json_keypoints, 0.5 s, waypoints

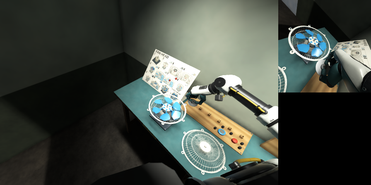R 414 -465 155, -2 0 -100, 77 64 -2, 8, tips 18 30 107, 18 62 108, 6 45 62, -10 43 56, -22 42 51. Base. Head -15 46. Camera 70 -28 708, 67 -18 -72, -26 -97 0
{"arm": {"points": [417.1, -465.0, 275.2, 403.6, -473.9, 155.5, 425.2, -455.9, 155.0], "thumb": [18.0, 30.3, 106.9], "index": [18.0, 61.7, 108.2], "middle": [6.2, 45.3, 62.5], "ring": [-9.9, 43.0, 55.9], "little": [-21.8, 41.6, 51.1]}, "base": [0.0, 0.0, 0.000], "head": [-0.262, 0.802]}

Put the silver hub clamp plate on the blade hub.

{"arm": {"points": [447.4, -340.8, 280.1, 437.3, -346.7, 160.3, 452.7, -333.9, 160.0], "thumb": [18.1, 36.2, 103.8], "index": [19.9, 52.5, 103.6], "middle": [6.3, 44.5, 63.0], "ring": [-10.2, 42.4, 56.0], "little": [-21.3, 41.2, 51.2]}, "base": [0.0, -0.1, 0.000], "head": [-0.261, 0.802]}
